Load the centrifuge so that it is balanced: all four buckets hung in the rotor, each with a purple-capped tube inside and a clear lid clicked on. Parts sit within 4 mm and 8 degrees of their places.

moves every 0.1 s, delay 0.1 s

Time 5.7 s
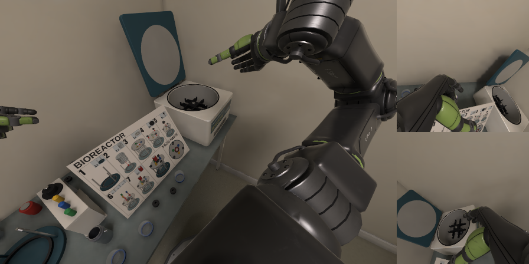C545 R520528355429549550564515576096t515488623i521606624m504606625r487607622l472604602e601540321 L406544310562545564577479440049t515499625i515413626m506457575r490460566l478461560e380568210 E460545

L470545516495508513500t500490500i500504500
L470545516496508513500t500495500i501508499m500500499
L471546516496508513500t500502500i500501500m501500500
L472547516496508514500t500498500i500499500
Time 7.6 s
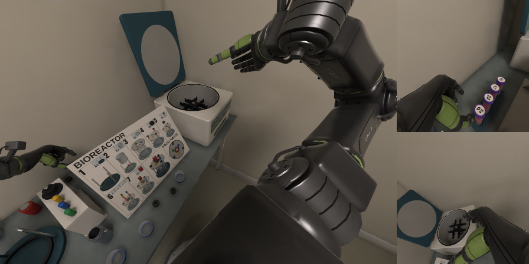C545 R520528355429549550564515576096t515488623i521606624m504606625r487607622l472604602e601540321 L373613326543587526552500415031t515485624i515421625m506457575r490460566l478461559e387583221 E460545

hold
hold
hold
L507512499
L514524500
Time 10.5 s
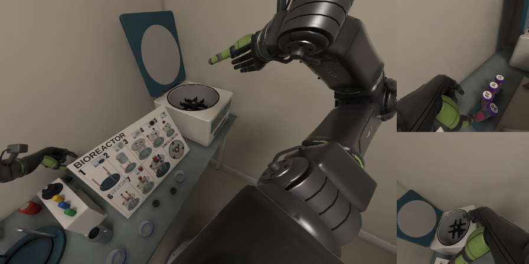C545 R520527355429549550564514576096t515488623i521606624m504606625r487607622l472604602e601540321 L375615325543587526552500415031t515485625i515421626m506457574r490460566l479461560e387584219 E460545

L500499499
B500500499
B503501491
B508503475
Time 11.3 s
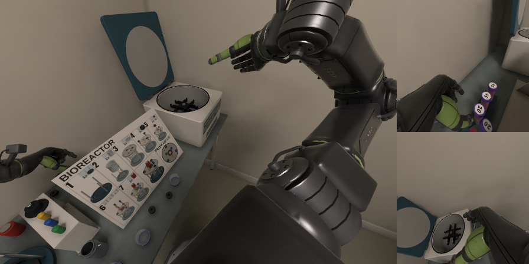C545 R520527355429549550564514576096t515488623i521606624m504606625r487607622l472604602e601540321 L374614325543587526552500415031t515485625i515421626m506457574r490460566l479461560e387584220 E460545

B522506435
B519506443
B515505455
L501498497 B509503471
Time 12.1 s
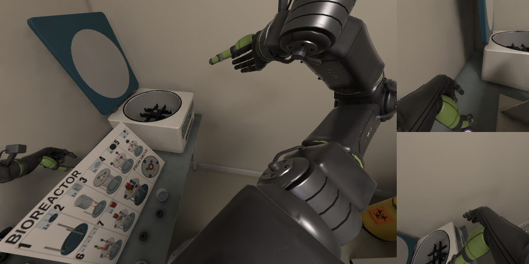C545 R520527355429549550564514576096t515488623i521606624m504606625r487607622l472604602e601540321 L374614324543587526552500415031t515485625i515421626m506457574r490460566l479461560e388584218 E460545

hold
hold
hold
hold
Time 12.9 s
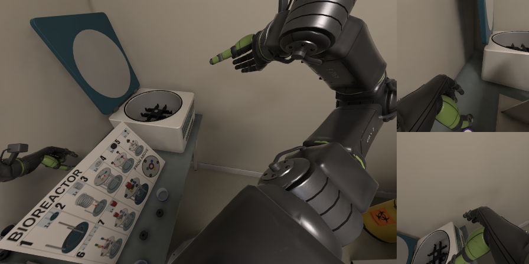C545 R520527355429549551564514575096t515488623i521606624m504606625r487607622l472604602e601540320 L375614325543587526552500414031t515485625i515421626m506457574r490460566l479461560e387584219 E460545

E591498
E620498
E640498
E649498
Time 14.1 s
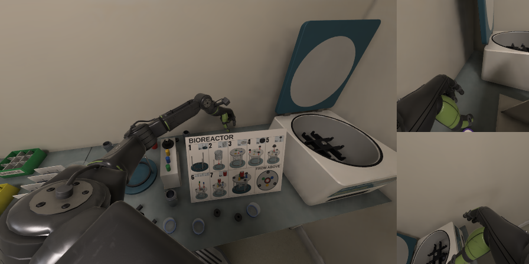C544 R624528258522549584593514467096t515488623i521606624m504606625r487607622l472604602e620540170 L544615384539587469438500421031t515485625i515421626m506457574r490460566l479461560e450584334 E530544

hold
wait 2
L493497497502508502500
L487496494504516504500
L482494492506522505500
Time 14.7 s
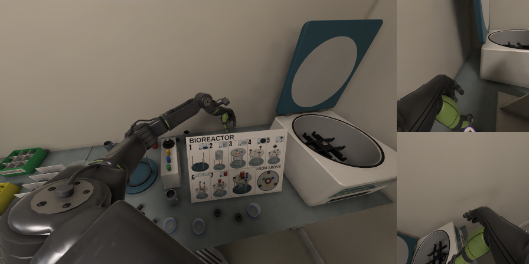C544 R624528258523549584593515467096t515488623i521606624m504606625r487607622l472604602e620540170 L544615383537587468434500424031t515485625i515421626m506457574r490460566l479461560e450583335 E530544

L478495490508526506500
L475496491508528505500
L474496492508529504500
L473496493508529503500
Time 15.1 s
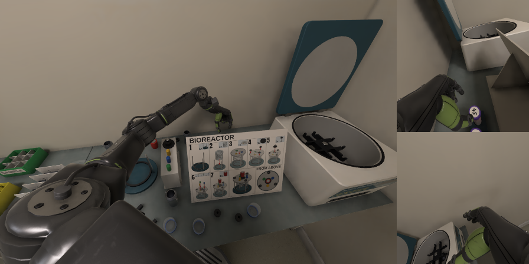C544 R624528258523549584593514467096t515488623i521606624m504606625r487607622l472604602e620540170 L534613379517593467412500453031t515485625i515421626m506457574r490460566l479461560e449580336 E530544

L473497493508529502500
L475497494509529501500
L476498495510529500500
L478498495511529499500
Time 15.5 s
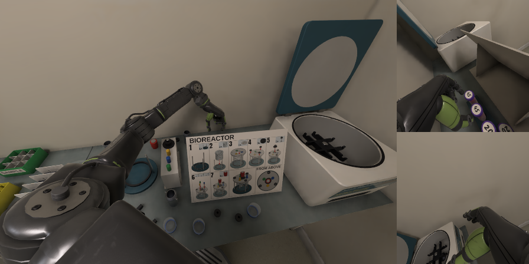C544 R624528258523549584593514467096t515488623i521606624m504606625r487607622l472604602e620540169 L521612377500597477400500500031t515485625i515421626m506457574r490460566l479461560e448578337 E530544

L481498496511528498500
L485499497507528499500
L490500499502527500500
L496500500497522502500
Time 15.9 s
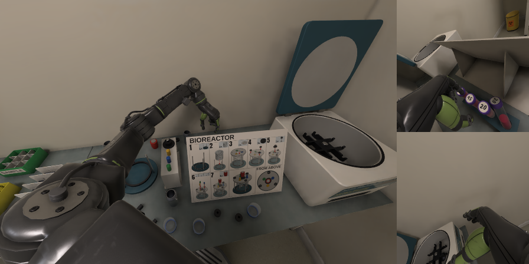C544 R624528258523549584593514467096t515488623i521606624m504606625r487607622l472604602e620540170 L514612376495599490409500541031t515485625i515421626m506457574r490460566l479461560e448576338 E530544

L499499500495515503500
hold
L499499499499502501500
hold
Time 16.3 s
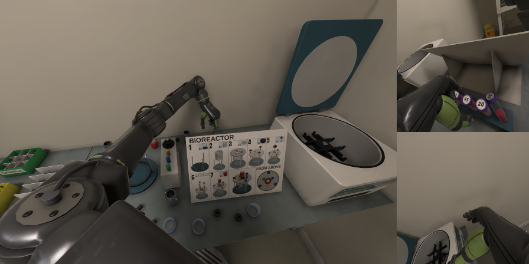C544 R624528258523549584593515467096t515488623i521606624m504606625r487607622l472604602e620540169 L513612376490598486418500557031t515485625i515421626m506457574r490460566l479461560e458571339 E530544

hold
hold
hold
L497510493
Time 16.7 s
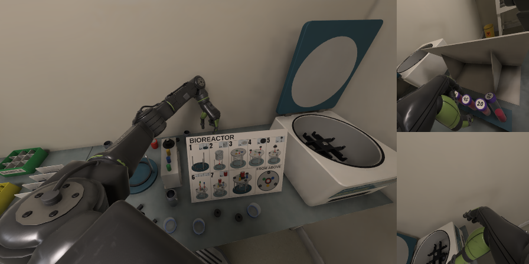C544 R624528258523549584593514467096t515488623i521606624m504606625r487607622l472604602e620540169 L513612376490598485418500557031t515485625i515421626m506457574r490460566l479461560e459571339 E530544

L494522486e482515496
L492528487
L493527491
L495522493
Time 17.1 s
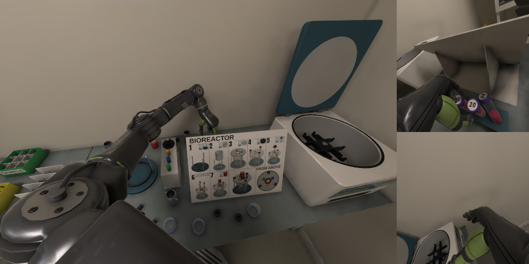C544 R624528258523549584593514467096t515488623i521606624m504606625r487607622l472604602e620541170 L511622372490598486418500558031t515485625i515421626m506457574r490460566l479461560e454576338 E530544

L496515495
L497506497
L498501498
hold
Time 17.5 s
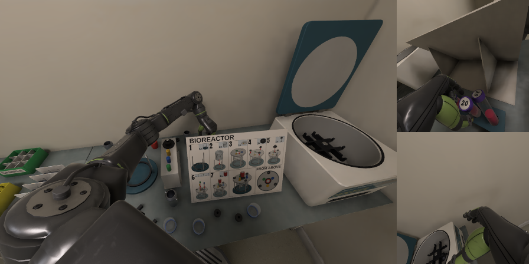C544 R624528258523549584593514467096t515488623i521606624m504606625r487607622l472604602e620541170 L510627370490598486418500558031t515485625i515421626m506457574r490460566l479461560e451580336 E530544

hold
L500500500t500494500i500505500
L500500501
L500500500501500500500t500494500i500506500
Lt500495500i500506500
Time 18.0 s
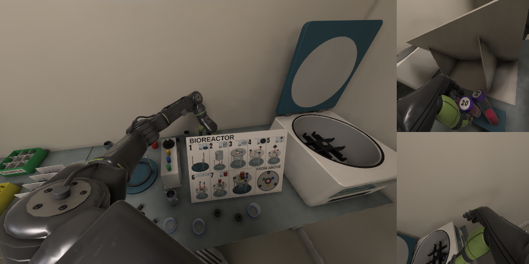C544 R624528258523549584593514467096t515488623i521606624m504606625r487607622l472604602e620541170 L510628370490598485418500557026t515481625i515425626m506457574r490460566l479461560e452580336 E530544

Lt500495500i500506500
Lt500495500i500506500
Lt500495500i500507500
L499496500t500497499i500504499
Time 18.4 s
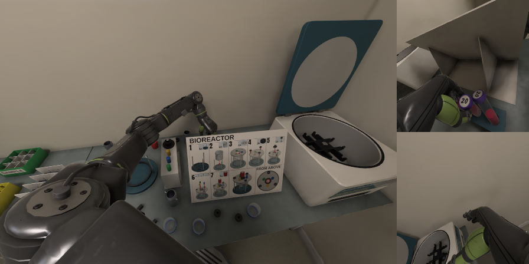C544 R624528258523549584593514467096t515488623i521606624m504606625r487607622l472604602e620541170 L510628370490599486418500557017t515476625i515431626m506457574r490460566l479461560e452580336 E530544

L498482499t501493498i501508498m500500498r500500498l500499498
L498469499500499500500t501488497i501511497m500500497r500500497l501500497
L497471504500493500500m500500497l501500497
L496482509499486500500t501487497i502512497m500500497r500500497l501499497
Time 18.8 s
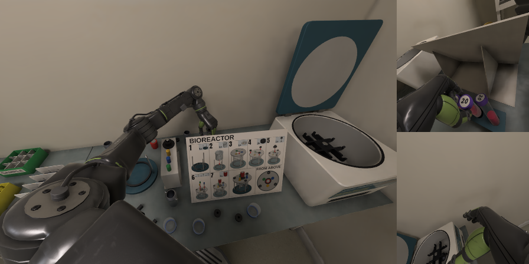C544 R624528258523549584593514467096t515488623i521606624m504606625r487607622l472604602e620541170 L510620370490599486417500556016t515475624i515432626m506456572r490460564l479461558e450578337 E530544

L494489514499480499500m500500497r500500497l501500497
L493493517500475499500i502513497m500500497r500500497l500500498
L491494518500471500500t501487497m500500497r500500497l500500498
L489493517500469500500m500500497r500500497l500500498e472499495
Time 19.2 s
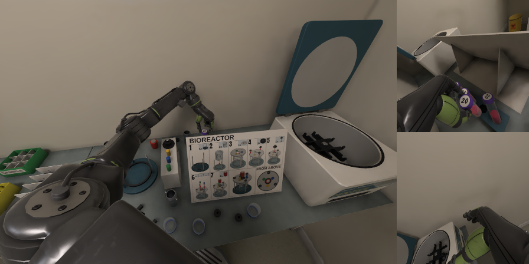C544 R624528258523549584593514467096t515488623i521606624m504606625r487607622l472604602e620541170 L508615377496599484404500527016t515475624i515432626m506456569r490460561l479461555e444577337 E530544

R499499499 L488491515500468500500m500500497l500499498
L486489511500469500500m500500497r500499498l500499498
L485487508500469499500
L483485505499469499500m500499498r500499499l500499499
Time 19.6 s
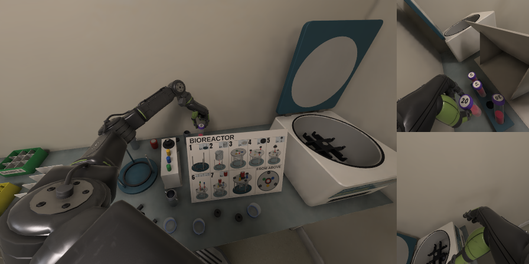C544 R624528258523549584593514467096t515488623i521606624m504606625r487607622l472604602e620541170 L503611383503599484402500480016t515475624i515432626m506456565r490460558l479460552e432577334 E530544

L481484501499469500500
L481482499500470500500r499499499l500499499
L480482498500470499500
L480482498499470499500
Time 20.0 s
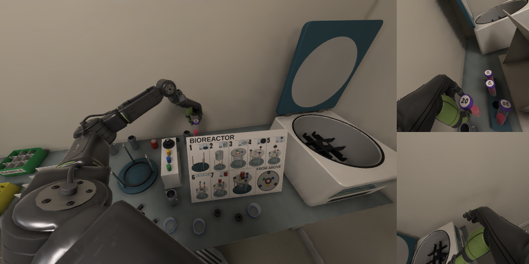C544 R624528258523549584593514467096t515488623i521606624m504606625r487607622l472604602e620541170 L496605384510599487421500439016t515475624i515432626m506455563r490459557l478458551e418574328 E530544

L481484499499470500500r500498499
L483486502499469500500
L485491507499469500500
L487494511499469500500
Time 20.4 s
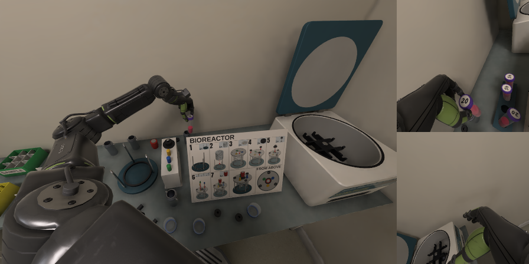C544 R624528258523549584593514467096t515488623i521606624m504606625r487607622l472604602e620540170 L488598385516598493457501410016t515475624i515432626m506455563r490457556l478458551e409569324 E530544

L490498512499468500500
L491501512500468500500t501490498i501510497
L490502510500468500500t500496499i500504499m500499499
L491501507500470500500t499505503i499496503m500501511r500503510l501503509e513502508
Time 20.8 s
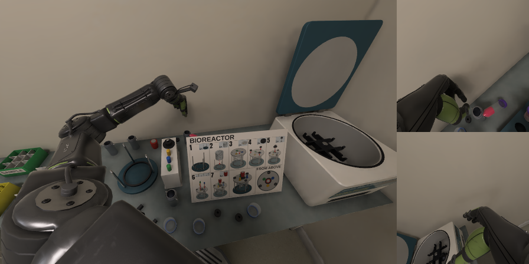C544 R624528258523549584593514467096t515488623i521606624m504606625r487607622l472604602e620540170 L484598390517598500497500400000t516463622i517445623m506455563r490457556l478458551e412570326 E530544

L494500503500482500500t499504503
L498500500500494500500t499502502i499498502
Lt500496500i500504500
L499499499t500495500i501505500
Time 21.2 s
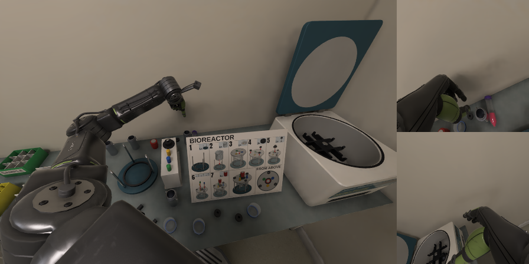C544 R624528258523549584593514467096t515488623i521606624m504606625r487607622l472604602e620541170 L481599393517598505525500403002t515466624i516441626m507457574r490460565l479461559e415571328 E530544

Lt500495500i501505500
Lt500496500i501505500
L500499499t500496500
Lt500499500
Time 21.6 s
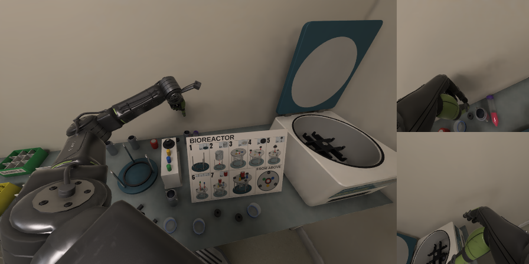C544 R624528258523549584593514467096t515488623i521606624m504606625r487607622l472604602e620541170 L481599393517598505525500403000t515460624i517447626m506456574r490460566l479461560e415571328 E530544

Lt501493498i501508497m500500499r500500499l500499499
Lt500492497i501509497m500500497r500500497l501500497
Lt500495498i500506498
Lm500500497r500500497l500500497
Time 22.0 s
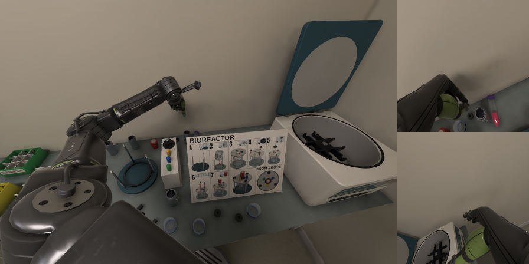C544 R624528258523549584593514467096t515488623i521606624m504606625r487607622l472604602e620541170 L482599393517598505525500403000t515459624i517449626m507456572r490460564l479461558e415571328 E530544

L501501497500502500500t501497499i501504499
L506505491500509499500t500507500i499493501m500501500r500500501l500500501
L510510486500517498500t500520500i498479501m500500503r500500502
L514514482499523497500t500524500i498473500m500500504l500500503
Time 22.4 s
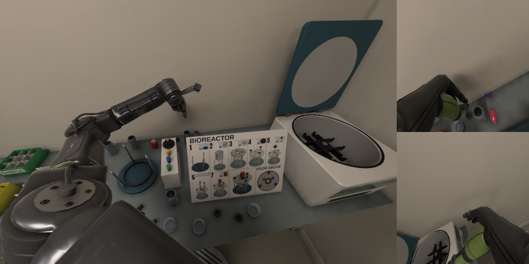C544 R624528258523549584593514467096t515488623i521606624m504606625r487607622l472604602e620541170 L484601390518598503515500401000t515463624i516447626m507457571r490460563l479461557e414571327 E530544

L516516480498526496500r500500502
L517517479496526495500r500500502
L518517478496526495500l500500501
L518517478496526495500
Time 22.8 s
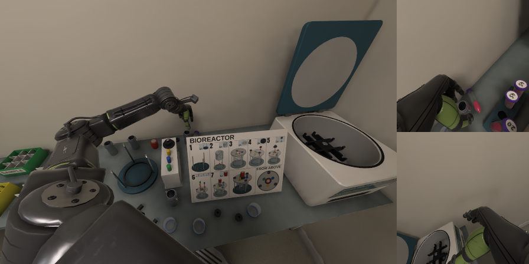C544 R624528258523549584593514467096t515488623i521606624m504606625r487607622l472604602e620541170 L491608382523597491477496403030t515484624i515422626m507457574r490460565l478461559e410572323 E530544

L518518478495525496500
L518518478495524496500
L517516479495522496500
L514512483496518496500
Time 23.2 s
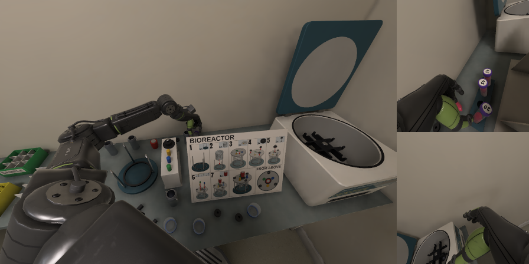C544 R624528258523549584593514467096t515488623i521606624m504606625r487607622l472604602e620541170 L498615373522595477447492416031t515485624i515421626m507457574r490460566l478461559e410575323 E530544

L510508488498512497500
L504504493499506499500
hold
hold
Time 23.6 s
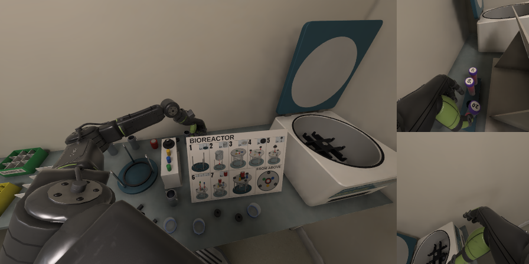C544 R624528258523549584593514467096t515488623i521606624m504606625r487607622l472604602e620541170 L503620367521593468431491428031t515485624i515421626m507457574r490460566l478461559e413578323 E530544

hold
L502508497
L504517494
L505520493
L504518494
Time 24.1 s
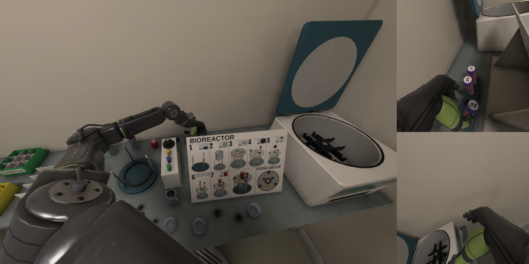C544 R624528258523549584593514467096t515488623i521606624m504606625r487607622l472604602e620541170 L504623366521593468431491428031t515485624i515421626m507457574r490460566l478461559e413579323 E530544

L504514495e502503500
L503511496
L501505497
hold
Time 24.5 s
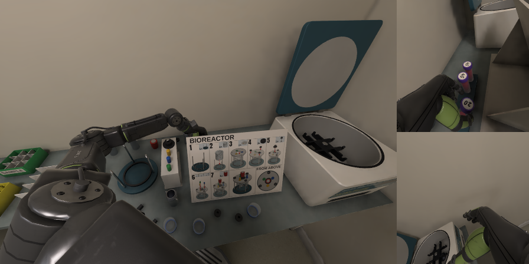C544 R624528258523549584593514467096t515488623i521606624m504606625r487607622l472604602e620541170 L506630364521593469431491428031t515485624i515421626m507457574r490460566l478461559e414581323 E530544

L499499499
hold
Lt500494500i500506500
L499500500
L499501500i500507500
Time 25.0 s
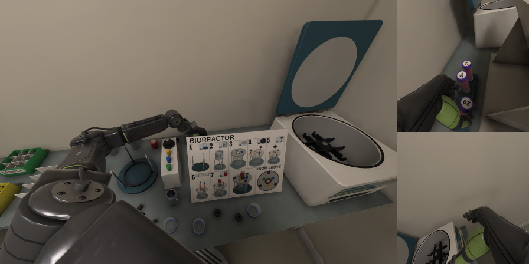C544 R624528258523549584593514467096t515488623i521606624m504606625r487607622l472604602e620541170 L506631364521593468431491428030t515484624i515422626m507457574r490460566l478461559e414581322 E530544

Lt500496500i500507500
Lt500496500i500507500
Li500507500
Lt500501500i500503499
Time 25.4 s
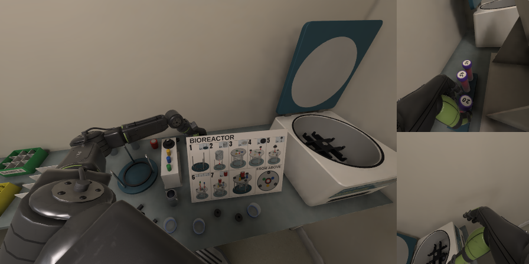C544 R624528258523549584593514467096t515488623i521606624m504606625r487607622l472604602e620541170 L505631364521593468431491428019t515478624i515432626m507457574r490460566l478461559e414582322 E530544

Lt501496499i501506498m500500499
Lt501490498i502510497m500500497r500500498l501500498
Lt501486497i502511497r500500497
L500498499m500500497l501499497
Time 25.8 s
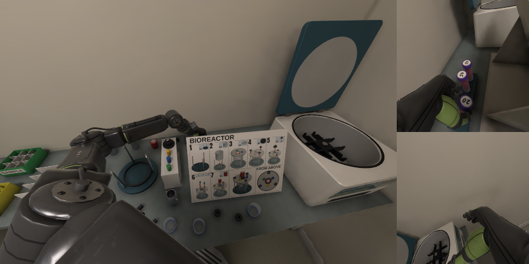C544 R624528258523549584593514467096t515488623i521606624m504606625r487607622l472604602e620541170 L506631364521593468431491428017t515478624i515435625m507456572r490460565l479461559e414582322 E530544

L502491498i501511497m500500497r500500497
L504484496m500500497r500500497l501500498
L505482495m500500497l500500498
L505483495m500500497r500500497l500500498
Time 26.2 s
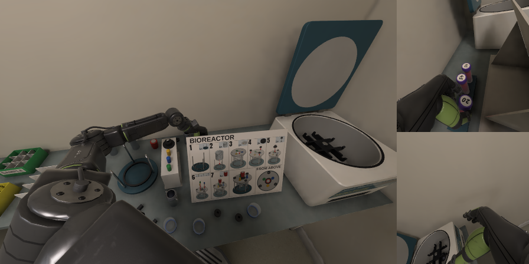C544 R624528258523549584593514467096t515488623i521606624m504606625r487607622l472604602e620541170 L507627363521593468431491428016t515476624i515435625m507456569r490460561l479460556e414581323 E530544

L503489497
Lm500500497r500499497l500499498
hold
hold
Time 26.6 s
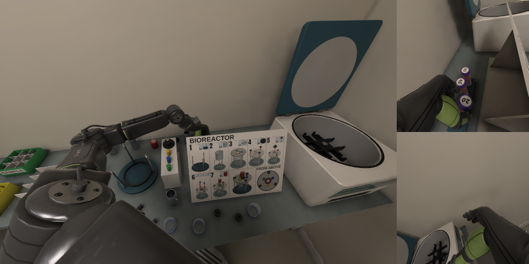C544 R624528258523549584593514467096t515488623i521606624m504606625r487607622l472604602e620540170 L508624362521593469431491428016t515476624i515435625m507456566r490460559l479460554e414580324 E530544

Lm500499498r500499499l500499498
L499497500
L498489502500498499500
L496480506499495498500r499499499
L491477515496490494500
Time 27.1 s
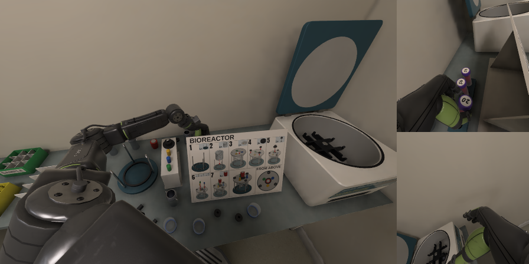C544 R624528258523549584593514467096t515488623i521606624m504606625r487607622l472604602e620540170 L508622363522592469432491427016t515476624i515435625m507455563r490459557l478458551e414579324 E530544

L487478525495484490500
L484479531494480488500
L483478532495479486500
L482477532497478485500
